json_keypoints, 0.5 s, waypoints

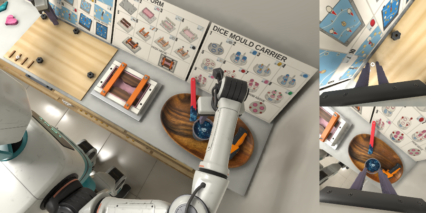R 515 -363 212, 0 0 -100, 63 -78 0, 45. L 510 575 27, 0 0 -100, -57 -82 0, 22. Base. Camera 238 -361 962, 25 21 -94, 64 -77 0
{"right": {"points": [514.9, -362.6, 331.9, 494.4, -337.9, 211.8, 535.0, -388.3, 211.9]}, "left": {"points": [509.2, 575.1, 146.8, 497.6, 557.6, 26.8, 521.6, 592.6, 26.8]}, "base": [0.0, 0.0, 0.000]}

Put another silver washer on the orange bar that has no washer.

{"right": {"points": [514.9, -362.8, 332.1, 494.5, -338.1, 212.0, 535.0, -388.6, 212.2]}, "left": {"points": [508.6, 575.0, 140.0, 500.1, 561.7, 19.9, 518.5, 588.5, 20.0]}}
